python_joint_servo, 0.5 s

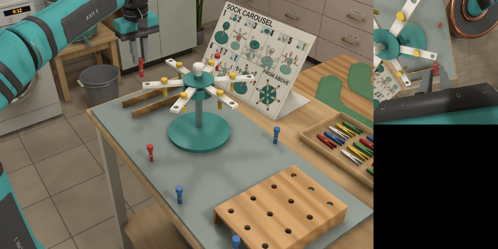R joints -45 -7 91 1 95 -61, 427 368 289, -1 1 -100, -96 -27 0, 17. Camera 297 -625 807, 20 77 -61, 96 -27 -3
arm.servo_j([-0.784, -0.117, 1.589, 0.011, 1.664, -1.061])
arm.gripper.move(0.017)

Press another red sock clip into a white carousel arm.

arm.servo_j([-0.753, -0.123, 1.613, -0.002, 1.647, -1.092])
arm.gripper.move(0.000)
